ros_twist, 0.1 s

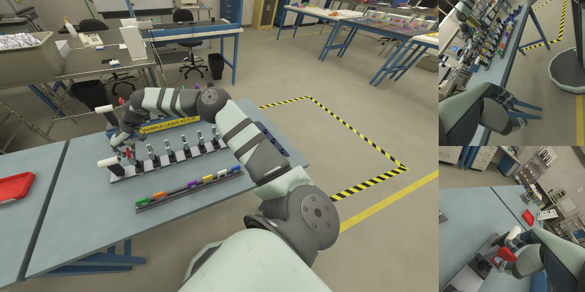R 616 -5 132, 0 3 -100, 35 94 3, 21, tips 13 23 105, 19 56 106, 5 56 106, -8 35 53. L 197 482 159, -8 9 -99, -61 79 12, 30, tips 13 -18 104, 17 -60 105, 3 -60 105, -11 -61 103. Base. Head -41 50. Camera 112 -48 602, 48 -42 -77, -66 -75 0

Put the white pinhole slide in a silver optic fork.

right_twist: {linear: {x: -0.013, y: -0.003, z: 0.097}, angular: {x: -0.01, y: 0.01, z: 0.09}}
right_gripper: {position: 0.026}
right_thumb: {thumb_x: 0.000, thumb_y: 0.000, thumb_z: 0.000}
right_index: {index_x: 0.000, index_y: 0.000, index_z: 0.000}
right_middle: {middle_x: 0.000, middle_y: 0.000, middle_z: 0.000}
right_ring: {ring_x: 0.000, ring_y: 0.000, ring_z: 0.000}
left_twist: {linear: {x: 0.000, y: 0.000, z: 0.000}, angular: {x: 0.00, y: 0.00, z: 0.00}}
left_gripper: {position: 0.029}
left_thumb: {thumb_x: 0.000, thumb_y: 0.000, thumb_z: 0.000}
left_index: {index_x: 0.000, index_y: 0.000, index_z: 0.000}
left_middle: {middle_x: 0.000, middle_y: 0.000, middle_z: 0.000}
left_ring: {ring_x: 0.000, ring_y: 0.000, ring_z: 0.000}
cmd_vel: {linear: {x: 0.000, y: 0.000}, angular: {z: 0.00}}
head: {pan: 0.00, tilt: 0.00}
